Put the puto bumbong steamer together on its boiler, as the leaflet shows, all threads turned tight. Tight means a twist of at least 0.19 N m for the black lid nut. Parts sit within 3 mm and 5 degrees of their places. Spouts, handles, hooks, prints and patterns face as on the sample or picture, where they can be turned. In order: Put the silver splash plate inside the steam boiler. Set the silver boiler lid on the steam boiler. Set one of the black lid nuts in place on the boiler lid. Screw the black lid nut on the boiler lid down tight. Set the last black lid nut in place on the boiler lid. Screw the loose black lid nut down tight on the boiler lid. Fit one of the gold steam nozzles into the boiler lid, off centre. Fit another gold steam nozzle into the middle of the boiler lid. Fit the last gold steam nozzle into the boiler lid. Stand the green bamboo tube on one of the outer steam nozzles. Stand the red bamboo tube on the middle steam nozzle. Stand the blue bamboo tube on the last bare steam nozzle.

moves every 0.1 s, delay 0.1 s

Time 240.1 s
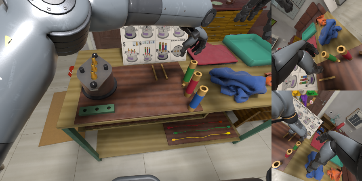C551 R587542348499600500493500600096t517487622i529606623m506607625r482607621e618516241 L559580370494599514407499464047t516485624i526421625m506421624r485421621e470520300

Le488519511
Le488521510
Le490521508
L511502499501498500500t500501500i500499500m500499500r500499500e505521504
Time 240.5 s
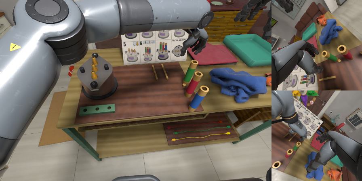C551 R587541348499600500493500600096t517487622i529606623m506607625r482607621e619516240 L559580370494599515407500464047t516485624i526421625m506421624r485421621e466529304

L527505498502495501500
L528510498501495501500
L516515498
L505513500
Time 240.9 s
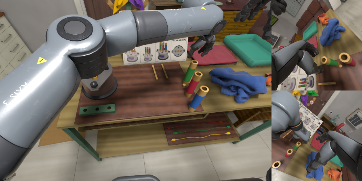C551 R587542348499600500493500600096t517487622i529606623m506607625r482607621e618516241 L568584370492599515409499459049t516486624i527420625m506420624r484420621e475535302

hold
hold
hold
hold
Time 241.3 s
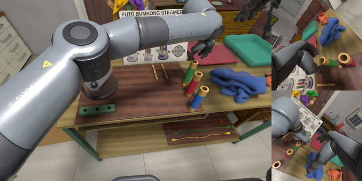C551 R587541348500600500493500600096t517487622i529606623m506607625r482607621e619516240 L568586370493599515409500459049t516486624i527420625m506420624r484420621e476535302

hold
L499500500
hold
hold
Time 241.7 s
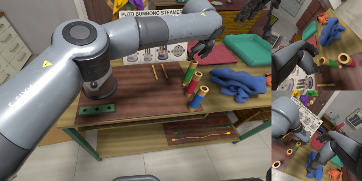C551 R587542348500600500493500600096t517487622i529606623m506607625r482607621e619516240 L568586370493599515409500459049t516486624i527420625m506420624r484420621e476535302

L500503498
L499508497t500499500i500501500r500501500
L499513498m500501500
L499516499m500501500
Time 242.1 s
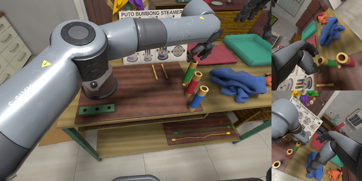C551 R587542348499600500493500600096t517487622i529606623m506607625r482607621e619516241 L568589369493599516409500459048t516485624i526421625m506420624r485421621e475536303

L500516498t501497500i500501500r500501500
L500514499t501493499i500503500m500501500
L500509500t501500500i500501500
Lt500502500
